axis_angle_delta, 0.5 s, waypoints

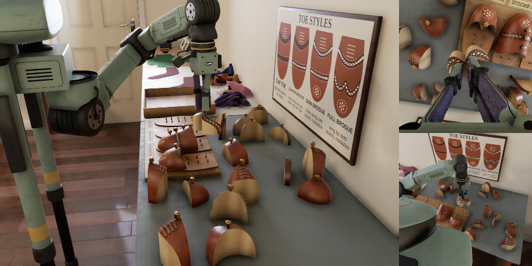R 567 -46 1021, 1 0 -100, -6 100 0, 9. Base. Camera 309 -907 1312, 25 89 -39, 96 -28 -1

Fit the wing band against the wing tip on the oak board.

position: -5.3 4.5 -5.4; rotation: 0.02 0.01 -1.00 29.0; gripper: 0.0
